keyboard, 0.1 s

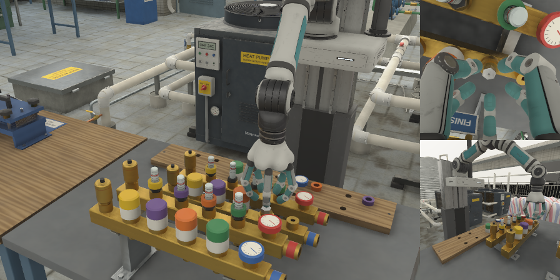R 140 574 838, 0 100 0, 41 0 -91, 45, tips 0 -30 147, 29 -10 146, 18 25 146, -18 24 147, -29 -9 147. Base. Camera 712, 0 45 89, 100 0 0

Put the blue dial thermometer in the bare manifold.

> d9 r11 w16 e3
